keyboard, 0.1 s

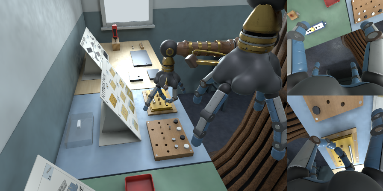R 108 594 836, 0 100 -1, -58 1 81, 2, tips 0 -11 163, 132 0 168, 0 11 163, -132 0 168. L 203 309 349, 0 100 1, -52 0 85, 195, tips 0 110 179, 110 0 179, 0 -110 179, -110 0 179. Base. Camera 672, -1 56 83, 100 2 0

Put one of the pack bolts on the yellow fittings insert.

R> w20 e1 x2
